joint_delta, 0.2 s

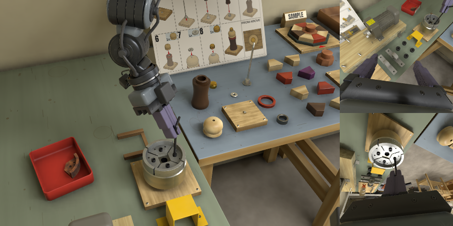R joints 96 55 -111 90 -60 31 26, 498 -270 157, -11 49 -86, -98 -22 -1, 4. L joints 100 39 -116 91 -26 18 -107, 611 88 215, 25 -65 -72, -96 -25 -11, 94. Torso joints 657. Base. Camera 877 140 705, -50 -55 -66, -74 67 0

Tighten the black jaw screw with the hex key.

R475552538564535431635496 L500500500500500500500500 B500500500
